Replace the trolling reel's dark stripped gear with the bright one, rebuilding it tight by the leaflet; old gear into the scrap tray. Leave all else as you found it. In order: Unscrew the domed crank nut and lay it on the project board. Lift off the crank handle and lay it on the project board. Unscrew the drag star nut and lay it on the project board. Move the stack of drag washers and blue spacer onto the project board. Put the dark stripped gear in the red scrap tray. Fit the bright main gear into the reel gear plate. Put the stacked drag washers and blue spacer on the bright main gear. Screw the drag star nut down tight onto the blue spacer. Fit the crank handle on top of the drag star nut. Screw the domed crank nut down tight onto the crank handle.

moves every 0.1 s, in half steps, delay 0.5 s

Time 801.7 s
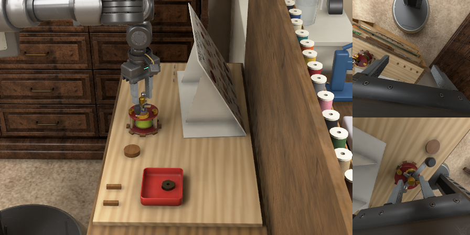C533 R471730623500600500435500424040e465632570 L415694692500600500478500597110e430609749

R498484501
R498480501500480500500
R500488500500448500500
R500496500500416500500e499486503
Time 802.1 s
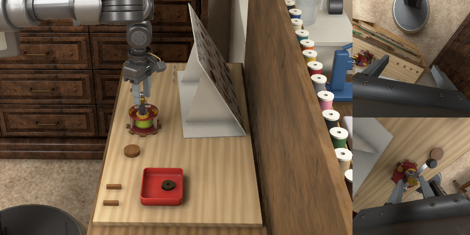C533 R471730623500600500451500413040e465631571 L415694692500600500478500597110e430609749

R500500500500394500500
R500500500500380500500
R500500500500376500500e499486503
R500500500500376500500
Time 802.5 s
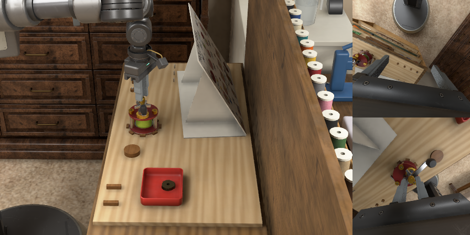C533 R471727623500600500463500407022e465629570 L415694692500600500478500597110e430609749

R500500500502376499500e498484510
R500500500500376500500
R500498500500376500500
R500502500500376500500
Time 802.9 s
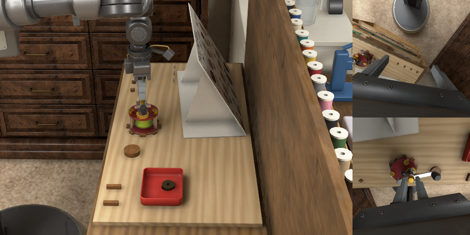C533 R471727623500600500537500407022e465627571 L415694692500600500478500597110e430609749

R498508501500376500500e503518497
R500512500500376500500e503516497
R500514500500376500500e503508501
R500510500500394500500e501498508
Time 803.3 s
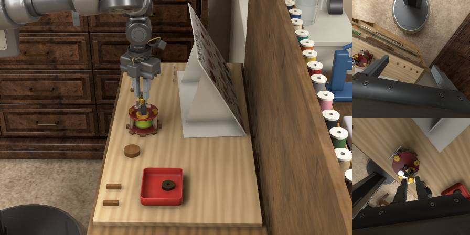C533 R471727623500600500595500468022e465624573 L415694692500600500478500597110e430609749

R498504501500428500500e501496506
R500500500500462500488
R500500500500486500500
hold
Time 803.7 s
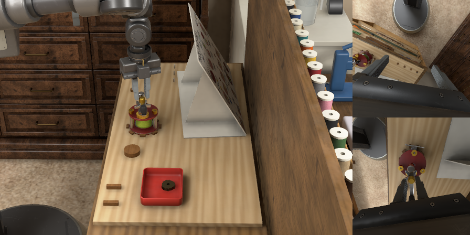C533 R471729623500600500585500552022e465626573 L415694692500600500478500597110e430609749

hold
hold
hold
R500500500500518500500
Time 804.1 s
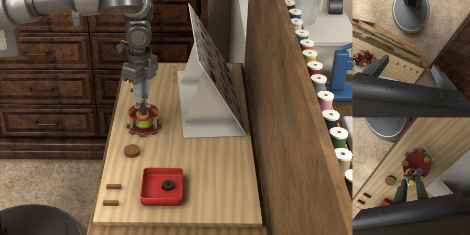C533 R471730623500600500554500584022e465625573 L415694692500600500478500597110e430609749

R500500500500548500500
R500500500500580500500
R500500500500602500500
R500500500500614500500e500510491
R500500500500618500500
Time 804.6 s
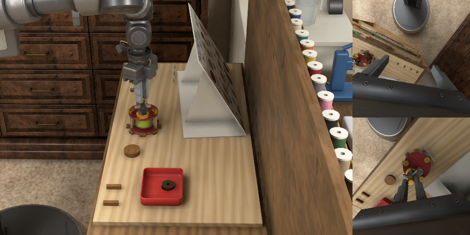C533 R471730623500600500554500584018e465626573 L415694692500600500478500597110e430609749

R500500500500620500500
R500500500500618500500e500506496
R500500500500618500500
R500500500500618500500
